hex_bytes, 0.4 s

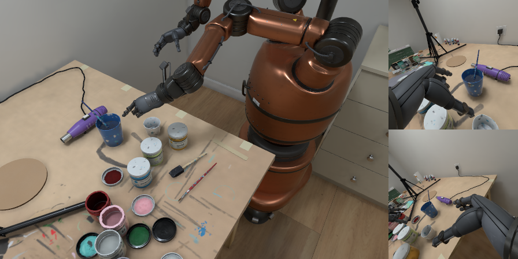R -108 568 944, -13 35 -93, -96 18 20, 81, tips 13 -10 103, 18 89 104, 3 90 105, -11 90 102. L -187 614 656, -44 82 36, 76 13 64, 61, tips 13 11 103, 13 -89 104, 6 -36 62, -9 -34 56. Camera 784, 0 74 68, 100 0 0

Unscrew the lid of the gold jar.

80080080080080080000080080080080080080080080080080080080068F9B67476AF542A19402800800800800800800800800800800800800
